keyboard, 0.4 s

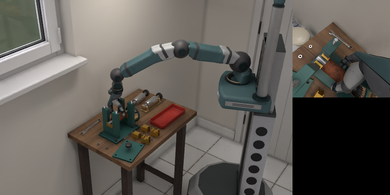R -144 1163 1721, 42 82 -39, -65 57 50, 57, tips 15 11 124, 24 82 126, 6 83 125. Base. Camera 1266, 0 52 85, 100 0 0

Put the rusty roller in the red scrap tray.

> d2 f4 s2
